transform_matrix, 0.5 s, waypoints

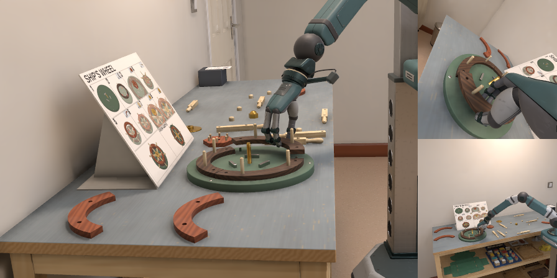R 535 -519 55, -3 -3 -100, 70 -72 0, 29, tips 15 23 124, 24 67 126, 6 67 125. Base. Camera 1886 -529 417, -96 -12 -25, -11 99 -7
matrix: 0.716 0.697 -0.026 0.535 0.697 -0.717 -0.026 -0.519 -0.037 0.001 -0.999 0.055; gripper: 0.029; thumb: 0.015 0.023 0.124; index: 0.024 0.067 0.126; middle: 0.006 0.067 0.125
base: 0.000 0.000 0.000

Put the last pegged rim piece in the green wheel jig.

matrix: 0.713 0.701 -0.026 0.534 0.700 -0.713 -0.032 -0.520 -0.041 0.004 -0.999 0.044; gripper: 0.014; thumb: 0.017 0.047 0.118; index: 0.022 0.056 0.122; middle: 0.006 0.055 0.120
base: 0.000 0.000 -0.001
